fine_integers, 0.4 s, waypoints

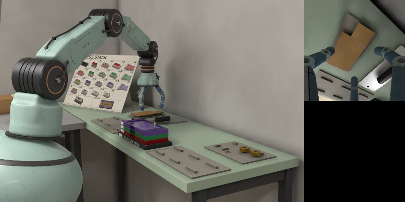R 616 138 54, -1 0 -100, -30 -95 1, 96, tips 0 -56 147, 49 28 147, -49 28 147. Base. Camera -693 -953 374, 76 62 -17, 63 -78 -2
61556,13849,5358,30998,-4758,-147,9627,0,-5598,14673,4873,2843,14690,-4852,2797,14663,0,0,0

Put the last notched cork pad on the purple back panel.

62306,14214,4602,31031,-4730,-25,9577,0,-5591,14677,4933,2924,14701,-4902,2823,14665,-42,6,0
